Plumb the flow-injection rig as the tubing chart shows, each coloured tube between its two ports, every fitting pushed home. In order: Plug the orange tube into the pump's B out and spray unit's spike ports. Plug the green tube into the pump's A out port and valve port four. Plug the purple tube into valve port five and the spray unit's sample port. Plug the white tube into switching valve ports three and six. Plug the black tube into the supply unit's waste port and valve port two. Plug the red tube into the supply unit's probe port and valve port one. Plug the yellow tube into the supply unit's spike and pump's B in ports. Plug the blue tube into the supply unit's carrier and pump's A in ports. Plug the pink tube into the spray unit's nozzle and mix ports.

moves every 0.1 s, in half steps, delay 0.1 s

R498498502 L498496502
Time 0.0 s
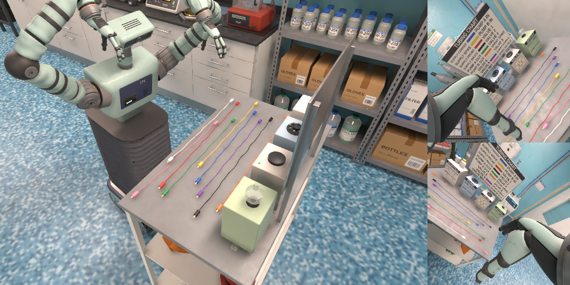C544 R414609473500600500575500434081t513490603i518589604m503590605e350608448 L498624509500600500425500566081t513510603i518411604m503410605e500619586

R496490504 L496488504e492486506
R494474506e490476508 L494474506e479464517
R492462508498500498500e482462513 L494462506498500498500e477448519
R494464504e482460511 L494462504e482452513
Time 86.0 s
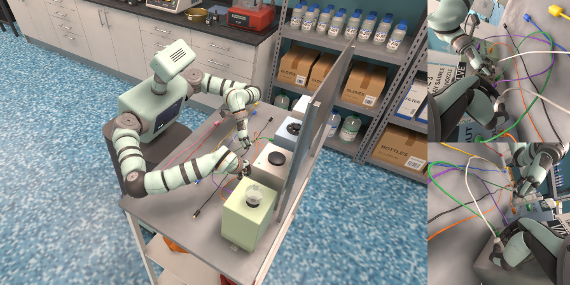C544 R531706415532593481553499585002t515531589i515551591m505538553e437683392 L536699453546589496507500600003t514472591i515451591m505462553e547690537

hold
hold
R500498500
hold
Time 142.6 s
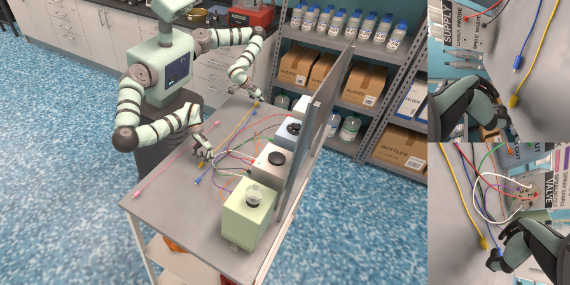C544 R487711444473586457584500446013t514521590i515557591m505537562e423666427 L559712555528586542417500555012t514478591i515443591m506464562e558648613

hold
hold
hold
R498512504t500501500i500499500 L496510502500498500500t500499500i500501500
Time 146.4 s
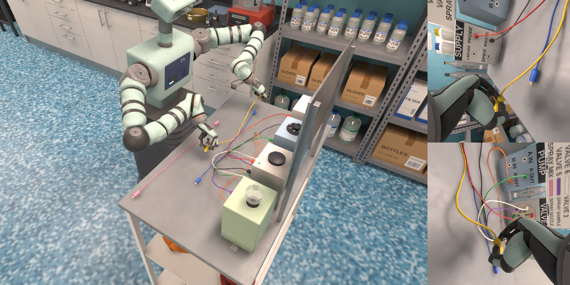C544 R495706456481587454593501463003t514528590i515550591m505538553e433667428 L564701547534586537426499568003t515472590i515451591m506463553e557643614

R534470559502464500500 L535452467498534502500t501492496i502508495
R534470559502464500500t501505498i501495498 L525468471500534500500t501491496i502509495
R534470559502466498500t501506497i501494497 L519486475498534500500t501490495i501510494
R536472555502466498500t501507497i501493497 L513500476498534500500
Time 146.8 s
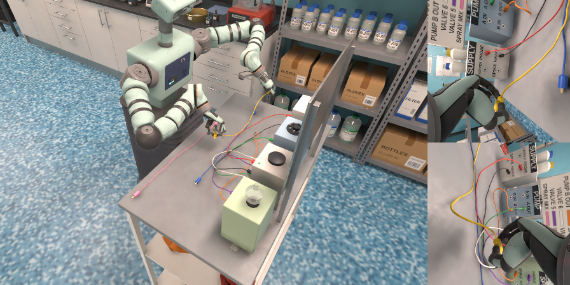C544 R504699471495587451600501493003t514528590i516550591m505538553e445667432 L572690538542587527449499586002t515472590i517451591m506463552e556641620

R539474547502464500500t501508496i501492496 L509510478498534500500t501489495i501511494
R541476535502464500500t501510496i501491495 L505516480498534502500
R545480523502464500500t502510495 L505514480500534502500
R548484510502464500500t501512495i502489494 L505514478500534500500
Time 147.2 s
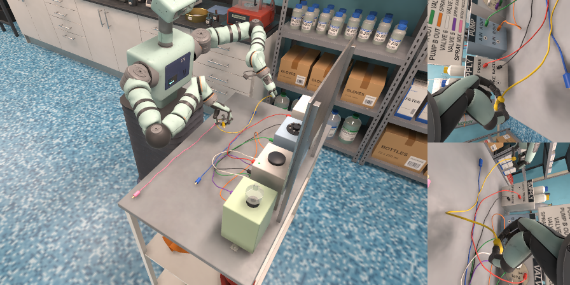C544 R513694480507587452599502517003t514528590i515549591m505538553e450668434 L575693533546587516469499595001t514472590i519452591m506463552e555643622

R550488498502464498500 L505516480498534502500
R552490490502464498500e494528504 L505514480498534502500t503491497i496508495
R552490486502466498500 L505514480500534500500t504490496i496509494
R552492486502466498500 L507514480500534500500i497510494
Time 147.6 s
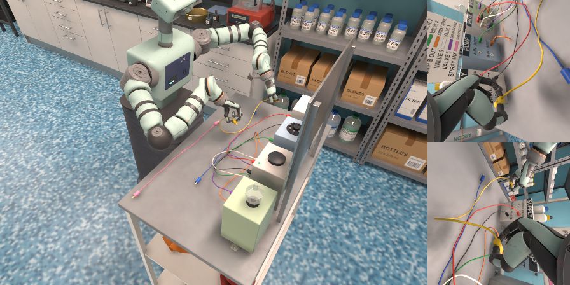C544 R525691481519588456590502544003t514528590i515550591m505538553e450672435 L576696528548588503495499600001t513471589i520453591m506463552e555646623

R552494486502464498500 L507514480500534502500e504504486
R554498486502464500500 L505516480500534502500e505504484
R558508486502466500500 L505514478498534500500
R560532490502468498500 L507514480498534500500t504490495i495510493
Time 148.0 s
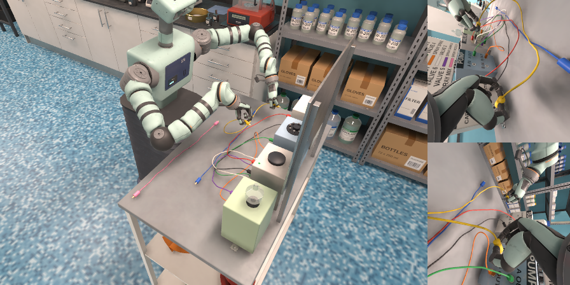C544 R538691478530589465575501566003t514528590i515550592m505538553e453674437 L578700523546588491522499598001t514471590i523453591m506463552e556647621

R560554492502470498500 L509514480500534502500
R556558488500478498500 L513514476500532500500
R548554486500486498500 L517516473500528500500
R543542483500492500500 L525514471498518500500
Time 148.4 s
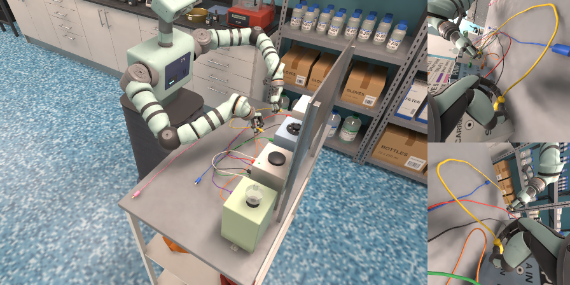C544 R554702476538589474557500582003t514528590i515550592m505538553e460681445 L581705517541589478548500588002t515472590i518452591m506463552e558653614

R539528479500496500500 L531514473498510500500
R533518479 L529510477500506498500
R525510481 L521506483500502498500
R510504488 L510502490
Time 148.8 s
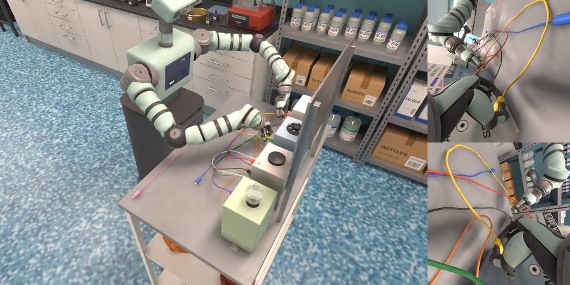C544 R562708472538589475554500584003t514528590i515550592m505538553e464681448 L588708511538589475555500584002t516472590i518452591m506463552e559658608

R500500496 Lt503491496i500509494
Rt502508497i501492496 Lt502495498i499506496
Rt502505498i501494497 Lt501496499i498505497
hold
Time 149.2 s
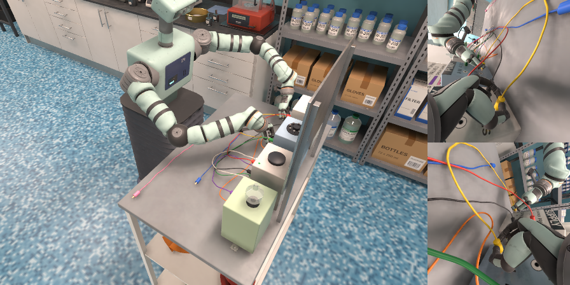C544 R564709471538589475555500584003t514528590i515550592m505538553e466681449 L589709510539589475554500584002t516472590i519452591m506463552e559659606

hold
R498496498 Li501504498
hold
hold
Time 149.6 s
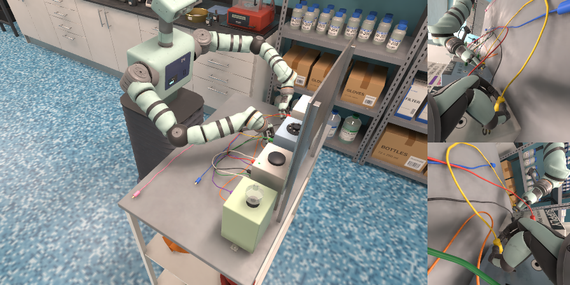C544 R564709471538589475555500584003t515528591i515549592m505538553e466681449 L589709510539589475554500584003t516473591i515452591m506463552e559659606

R496498500
hold
hold
hold
R502494498498496498500 L502496498502506502500
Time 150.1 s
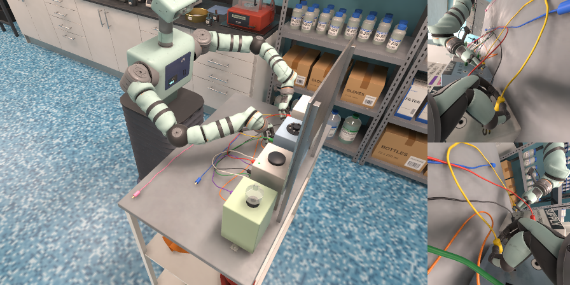C544 R564709471538589475555500584003t515528591i515549592m505538553e465681449 L589709510539589475554500584003t516473591i516452591m506463552e559659606

R504494496496494494500 L506494496502512502500
R506496494496494494500 L506494494502514502500
R506494494498494496500 L506496492502512502500
R504494496498496496500 L506494494500508502500
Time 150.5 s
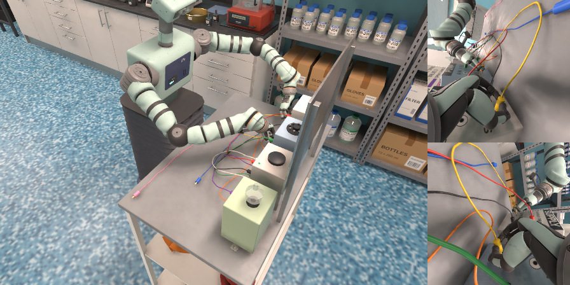C544 R565708470542587474552500586003t515528591i515549592m505538553e466681450 L591709509535590473561500580003t516473591i516452591m506463552e559660603

R502496496 L502496496
R502496496500500500500 L502496498
R504496496 L504496496
Lt499495498
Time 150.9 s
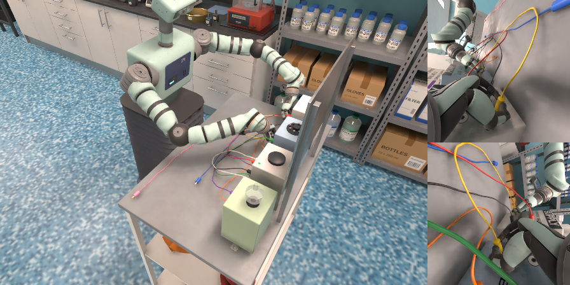C544 R567708469543587475550500587003t515528591i515549591m505538553e467681451 L592708508533590472563501577003t517473591i516452591m506463552e559661600

hold
R500498498t499505498 Lt499493497i501506497
Lt499492497i501507496
Rt499507497i501493496 Lt499491496i501508495
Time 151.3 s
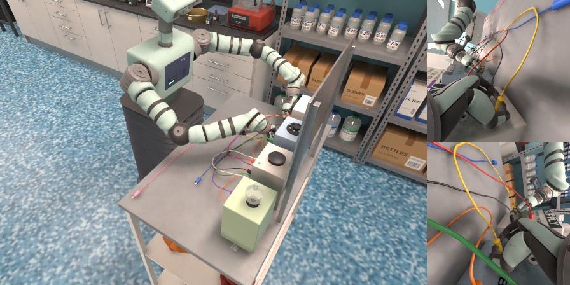C544 R567708469543586475550500587003t515528591i515549591m505538553e467680451 L592708508533590472563501577003t516473591i516452591m506463552e559661599

R498496500500498500500t500510495i502490494 Lt500488494i502511493
R498498500500492498500t501515492i503485491m500500501 L500498500500506498500t501482489i504517488m500500501
R500498498500486498500t502521487i505481486 L500498500498514496500t502479487i505519486
R502500496500482500500t502522486i505480485 L502500498498520496500t501478487i504520485
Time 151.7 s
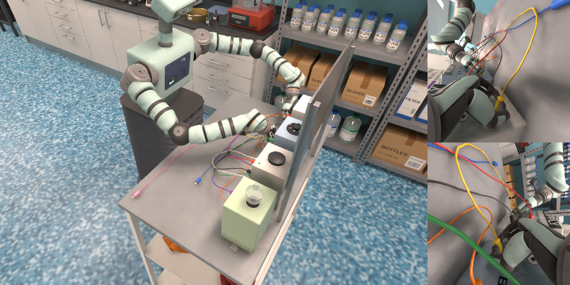C544 R567708468545586477546500589003t515528591i515549591m505538553e468681451 L593708508533590470566500575002t516472590i516452591m506463553e559662599

R504500494498480500500 L508500496500520498500
R506498492498482500500m500500499 L510498496500516500500m500500499
R506498490500486500500 L510498494500512500500
R506500490500490500500 L512498494500510500500
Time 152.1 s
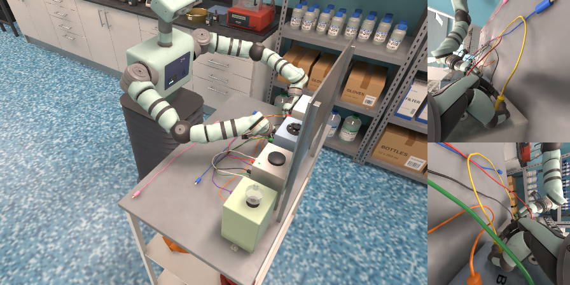C544 R568708468548586482535500594002t517529591i515549591m505538553e470679453 L593709508530589466575500566001t517471590i515452591m506463553e558664595

R508500490500494500500 L510498494500506500500
R510498490500504500500 L510498490502496500500
R512498492500512500500 L510498488502488502500
R510498492502510500500
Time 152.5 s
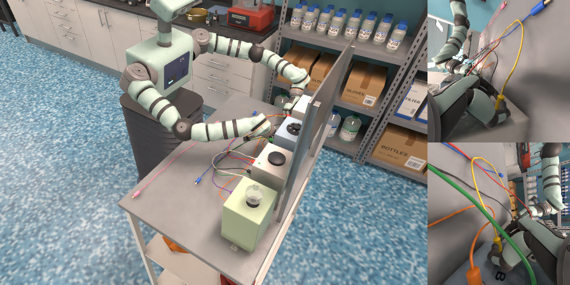C544 R569708468548586483533500594001t518530590i515549591m505538553e471678454 L594708507529589466576500565001t519470590i515451591m506463552e558664592

hold
hold
hold
R500498498t498520487i505479485 L502498500t497481488i505521484
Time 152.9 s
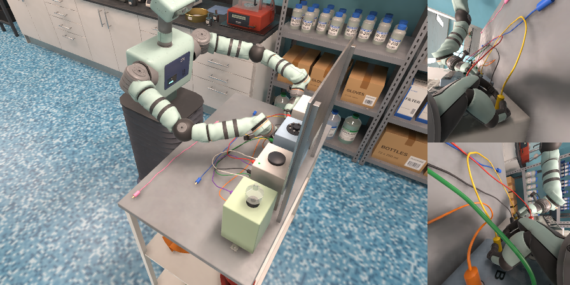C544 R570708467548586482536499593001t518530590i515549591m505538553e471679454 L595708506529589466575501566001t519470590i515451591m506463552e558664592

R498496500t498516490i504484489 L498496500t499485491i504517488
Rt499506497i501494497 L498496500500500500500t499495498i501507497
Rt500499500i500501500 Lt500501500i500499500e500496498
Lt500501500
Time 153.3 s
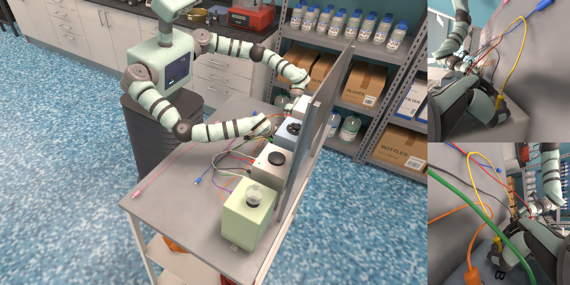C544 R570708467548586482536499593001t518529590i515549591m505538553e471679453 L595708506529589466575501566001t519471590i515452592m506463552e558664593

Rt500498500i500502500 L500498500t500502500i500498500
Rt500497500i500502500 Lt500502500i500498500
Rt499495501i499504500m500500501 Lt499505501i499495499m500500502
Rt497495500i499504500m500499505 Lt497505500i499495499m500501505
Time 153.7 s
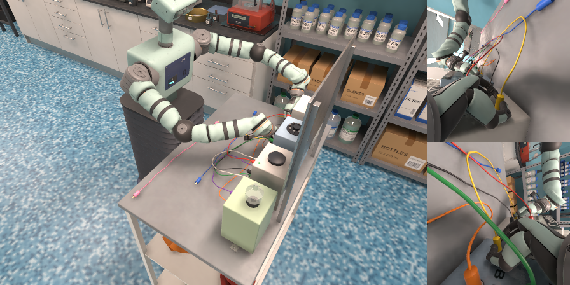C544 R570708467548586482536499593005t519527590i515552592m505538553e471679453 L595709506529589466575501566005t519473590i515449592m506463552e558663593

Rt497497500m500498506 Lt497503500m500500506
Rt497499500m500499506 Lt497501500i500499501m500500505
R496496502t498498500i500502500m500500505 L496494502t496502500i500498500m500500505
R490486506t498498500 L490484506t496503500i500499500
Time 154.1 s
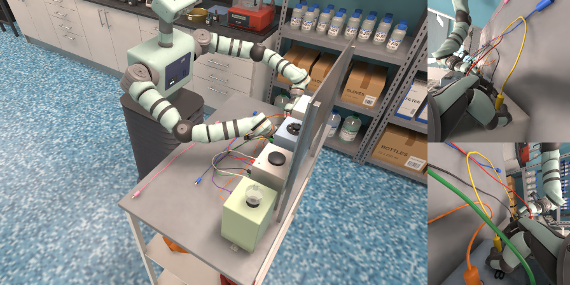C544 R570708467548586482536500593010t516523590i514555592m505536558e471679453 L595708506529589466575501566010t517476590i514444591m506463558e558663593

R482472509t498498500m500500503 L482472509m499500503
R472462509500504500500t499499500 L473468515500494500500
R464456509500512500500 L467470521500486500500t501500500
R454454509500520500500 L461478525500478498500
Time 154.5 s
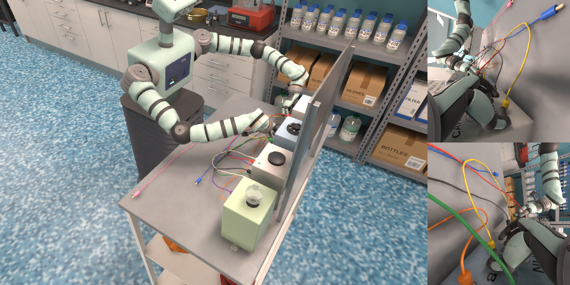C544 R567703469547586481537500593013t514521590i514557592m505536562e468678450 L592704508530589467573500568013t513479590i514443591m505463562e559660599

R444454506502526500500 L457486527500470498500e498466554
R438452504502530500500 L453488527500466500500
R434452502500532500500 L451490528500466500500
R432464494500534502500 L455492527500466500500
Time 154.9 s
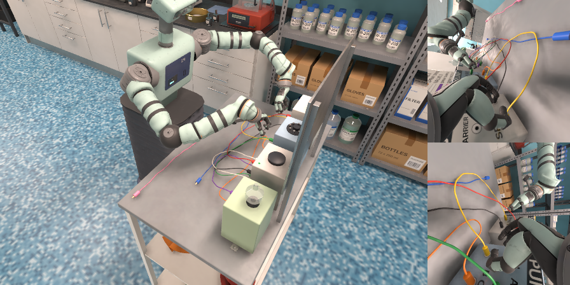C544 R555693470543586473554499584013t514521590i514557592m505536562e459676441 L583701514538589475557499582013t514479590i514443591m505463562e558652612

R435478482502534502500 L461494523500464500500
R437494470502534502500 L467498519502464500500
R437506462500534500500e447506478 L471498517502464500500
R439514458500534500500 L473500515500464500500
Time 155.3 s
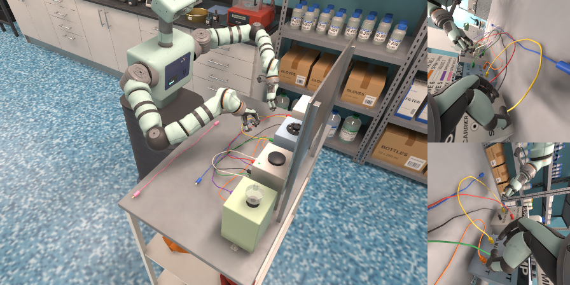C544 R540689466535586463574499567013t514521590i514557592m505536562e448672434 L575700520544589486532499595013t514479590i514443591m505463562e557645618

R439514456500534502500 L473500515500464498500
R439514458500534502500 L473500515500462498500
R441514460500534502500 L475498515500462498500
R443512458500536502500 L477500515500464498500
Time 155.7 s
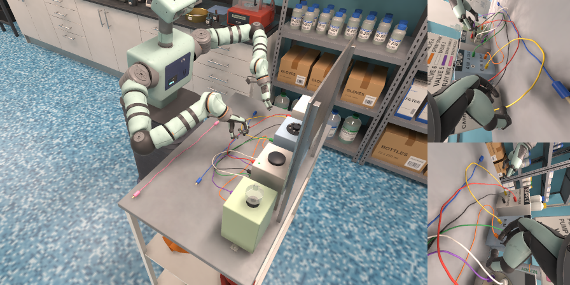C544 R527692456524586455589499546013t514521590i514557592m505536562e435673430 L569701524547588499505499600013t514479590i514443591m505463562e556646619

R443512458500536500500 L475500515500464500500
R441514460500534500500 L475500515500462500500
R441514460500534502500 L475500515500462498500
R441514458500534502500 L475500515502464498500
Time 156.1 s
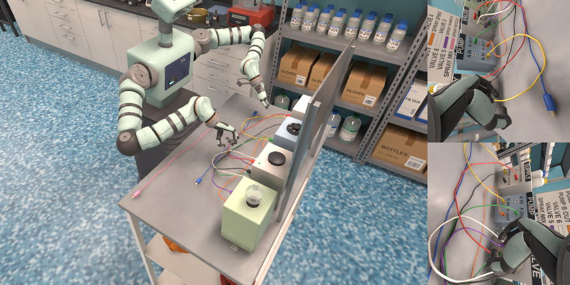C544 R514696447511586451598499520013t514521590i514557592m505536562e423672428 L564701528546588512476499597013t514479590i514443591m505463562e557647615

R441512458500534502500 L475500515502464498500
R441512458498534502500 L475502517502464498500
R441514458498534502500 L477502517502462500500
R443516460500536500500e462494503 L477504515500462500500
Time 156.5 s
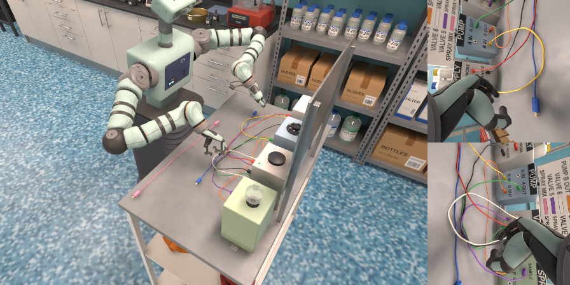C544 R500699437497586450600500494013t514521590i514557592m505536562e412669427 L559702531542587525451499587013t514479590i514443591m505463562e559647608

R449518460500536500500e472502505 L480508513500464498500
R459522465500534502500 L484514511502464498500
R469528471500534502500 L490520508502464500500
R479528475498530500500 L496526504502464500500
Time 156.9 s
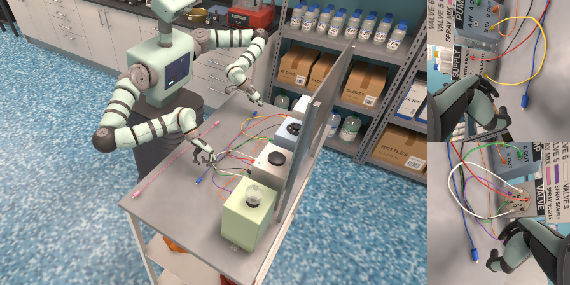C544 R489704428484587453595500468013t514521590i514557592m505536562e405668428 L555704534535587536428500570013t514479590i514443591m505463562e559646598

R487524482498526500500 L500528502500468498500
R490520488500520500500 L500522502500478498500
R494512494500512500500 L498512502500486500500
R496502498498506502500 L498504502500492500500
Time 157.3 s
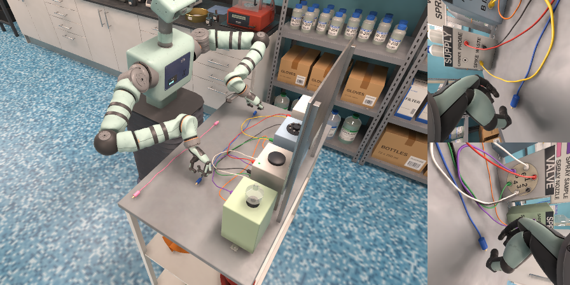C544 R485711423475587457586500449013t514521590i514557592m505536562e406671429 L555711535526586543414500551013t514479590i514443591m505463562e559646589

hold
R500496502500500500500
hold
hold
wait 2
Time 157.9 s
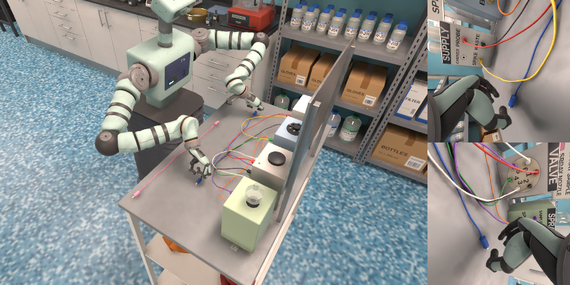C544 R485711422473586457585500447013t514521590i514557592m505536562e406672429 L554711535525586544412500548013t514479590i514443591m505463562e558646587

R500496504
R500496506
hold
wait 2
R500510502t500501500i500498500 L500512504t500498500i500501500
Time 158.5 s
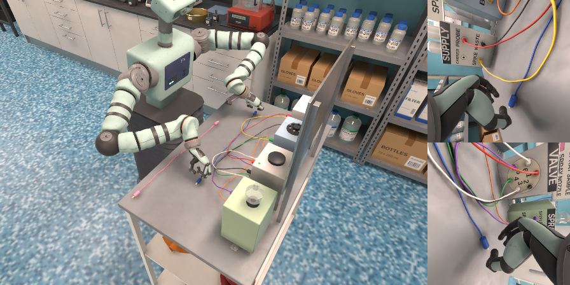C544 R485711423473586457585500447013t514521590i514557592m505536562e406672429 L554711535525586544412500548013t514479590i514443591m505463562e558646587

R500524502500498500500t501504499i501496499m500500499 L500524502500498500500t500495499i500505499m500500499
R502526502t501501500i500499500m500501500 L500526502t500498499i500502499m501500500
R502524502i500501500 L500524502t500501500i500500501m500500501
R500522502m500500501 L500522502t500502501i500498501m500500501
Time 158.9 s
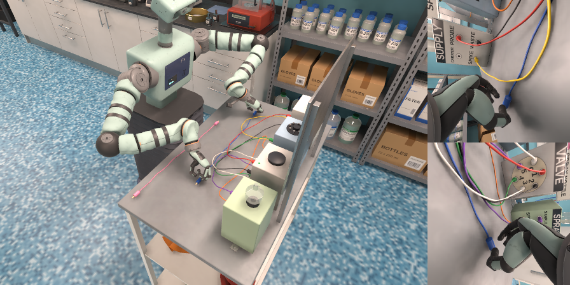C544 R485717423473586457585500448010t515523590i515555591m505537562e406675430 L555717535524586545412500547009t514476590i515445591m505463561e558651587

R498518502 L498518502498500500500
L498510504
hold
R500502502
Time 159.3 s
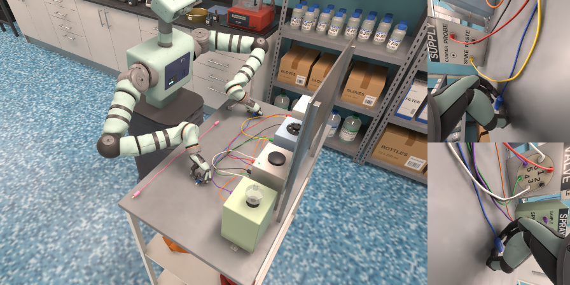C544 R485720423473586457585500448011t515523590i515557591m505537563e406677430 L555720535524586544412501547011t514477590i515444591m505463562e558652586

Rt500500501
Rt500505501i500496501 Lt500496500i500504500
hold
Ri500495500 Lt501496500
Rt501502500i501495500 L498502502i501504501
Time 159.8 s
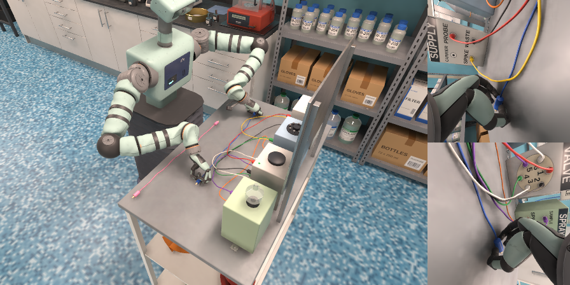C544 R485720423474586457585500448007t514526591i515554592m505536563e406677430 L555720535524586544412501547007t514474590i515446591m505463562e558653587

Ri501495500
Rt501501500i501496501 Lt501499501i501504501
Rt501498500i500500501 Lt500498501i500504501
Rt501501499i500497499m500500499 Li500504500
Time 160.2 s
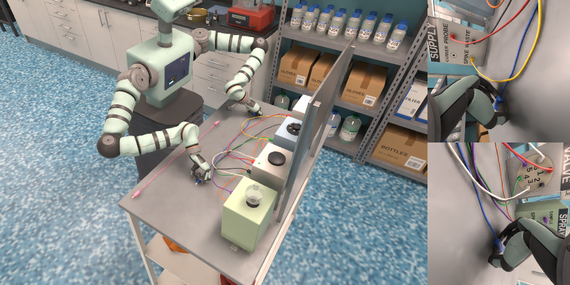C544 R485720423474586457585500448004t514527590i515551591m505536563e406677430 L555720535524586544412501547004t514473590i515448591m505463562e558653586

Rt501506496i501493496m500500497 Lt500501500i500501500
Rt502510495i502490495 Lt501497497i501505497m500500498
Rt501509496m500500497 Lt502493495i502509495m500500497
Rt502510496i502490496m500500497 Lt502491495i502510495
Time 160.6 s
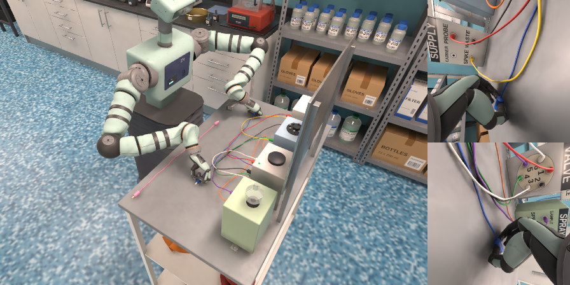C544 R485720423474586457585500448003t514527589i515549590m505537561e406677430 L555720535524586544412501547003t514472590i515449591m505463562e558653586

Rt501510496 Lt502490496m500500497
Rt501511496m500500497
Rt501511495 Lm500500497
hold
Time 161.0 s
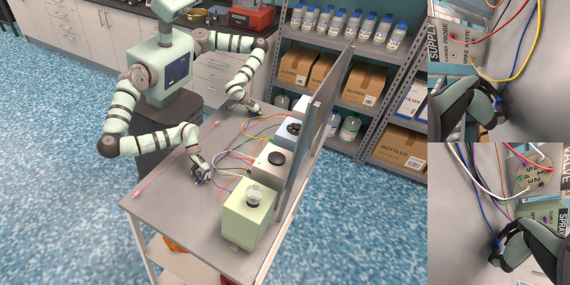C544 R485720422474586457585500448002t515528590i517549591m505537557e406677430 L555720535524586544412500547002t515472589i516450590m505463558e558653586

Rm500500498
R500494504 L498492500i502510496m500500498
R502478508 L496476496
R507458516500496500500t501509496i500491495m500501498 L494458492500502500500t501492496i501509496m500500498
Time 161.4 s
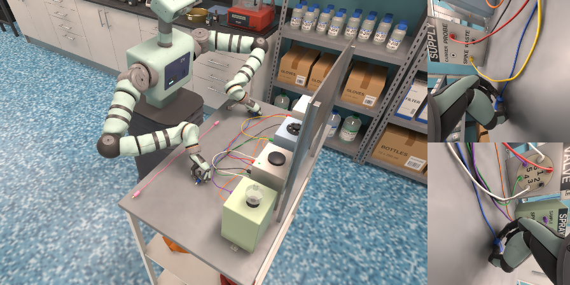C544 R485720423473586457585500448002t514528590i517549591m506537555e406677430 L555720535524586544412500547002t515472590i516450591m505463556e558652586

R513444528500494500500t501505498i499494497 L494446490500508500500t500495498i499505498m500500498
R519444543500488500500t501504499i500496498 L502450488500516500500t500496498i499504498
R526458557500480500500t501504498m500501499 L510466488500524502500t501496498m500499498
R534468571500474500500 L516478491500532502500
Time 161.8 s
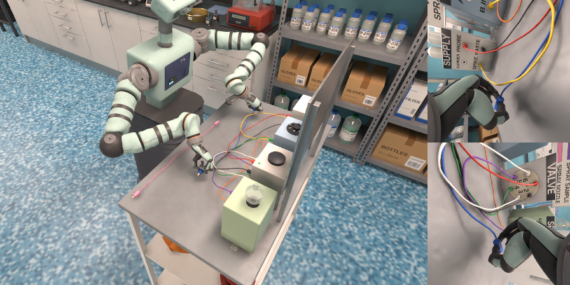C544 R489708430477586455589500454003t514528590i515549591m506538553e412674429 L555709531528586542417500555003t514472590i515450591m505463553e559646589

R541470581502468502500 L520482491500536500500
R543470585502464502500t501505498i501495497 L520482491500538500500t501494498i501505498
R541470587502464500500t501506498i501494497 L520482491498538500500t500493497i501506497
R539468587502464500500t501507497i501493496 L518484493498536500500t501492496i502507496
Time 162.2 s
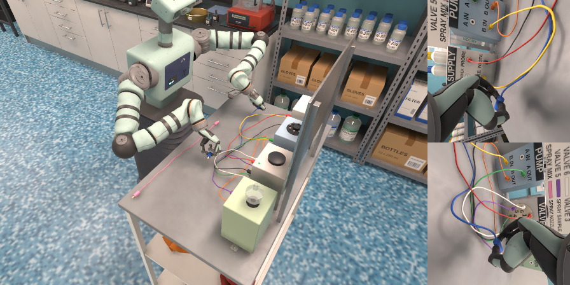C544 R498703445486587452597501475004t515528590i516549591m505538553e421676429 L559706529536587535432499574003t515472590i515451591m505462552e559648596

R541468585502464500500t501509496i501492495 L518484493500536502500t501491496i502509495
R543470581502464500500i501491495 L518482493500538502500t501490495
R544472575502464500500t502511495i502490494 L518482491498538502500i501510494
R548474564502464500500t501511495 L518484491498536502500t501489495i501511494
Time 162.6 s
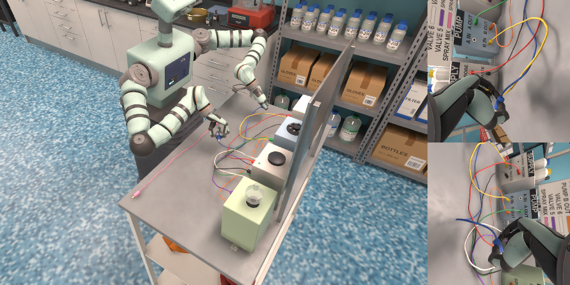C544 R509696466502587451600502506003t515528590i515549591m505538553e440676433 L564702526544587521459498591003t515472590i516451591m505462552e559648608

R552480548504464500500t501512494i502489494 L518484493498536500500
R555486530504464498500 L518484491498538500500
R558490514502462498500 L518484491500538502500
R560492504502462498500 L518484491500538502500
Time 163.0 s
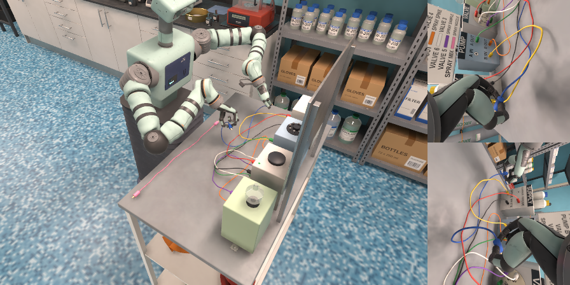C544 R520693475513588454595502530003t514528590i515549592m505538553e447677435 L569699523548587509483499599002t515471590i515451591m505462552e558647614

R560494500502464498500 L518482491500538502500
R560494498502464498500 L518482491500536502500
R562494498502464498500e525512519 L520482491498536502500
R562494498502464498500e531510521 L520482491498538502500
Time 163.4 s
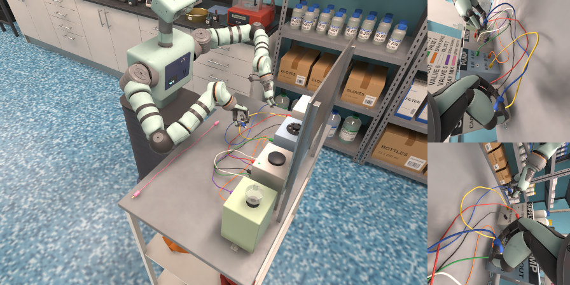C544 R536691476526588461581501559003t514528590i515549592m505538553e453679440 L574696520546588494515499599002t515471590i515451591m505462552e557645618

R562494498502464498500e535502521 L520482491500538500500
R560496496502466498500e537498523 L522482489500536500500
R558496492502470498500 L525484485500536500500
R556500486500478498500 L529490481498530500500
